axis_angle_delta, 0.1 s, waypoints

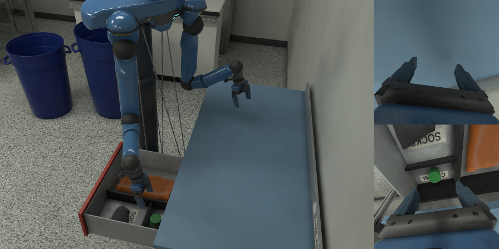R 483 -423 186, 22 15 -97, -57 82 0, 91. L 359 374 315, 24 14 -96, -2 99 14, 94. Base. Camera 1361 -981 1458, -57 53 -63, 66 75 2

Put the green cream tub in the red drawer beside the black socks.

right position: -2.1 -0.7 6.8; rotation: 0.70 0.57 0.43 0.2; gripper: 9.4
left position: 0.0 -0.1 0.0; rotation: -0.56 -0.32 -0.76 0.4
base: 0.0 0.0 0.0
